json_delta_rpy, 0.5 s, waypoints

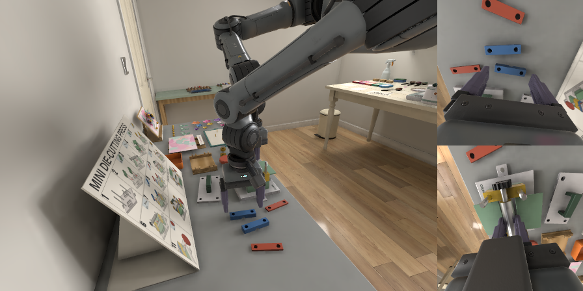R 383 0 80, 0 0 -100, 100 0 0, 21. L 465 147 47, 0 0 -100, 99 -10 0, 86. Base. Camera 606 572 439, -18 -89 -42, -97 23 -7

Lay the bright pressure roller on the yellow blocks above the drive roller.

{"right": {"position": {"x": 0.9, "y": 0.0, "z": -4.7}, "grip": 0.11}, "left": {"position": {"x": 0.2, "y": 0.1, "z": 0.1}}}
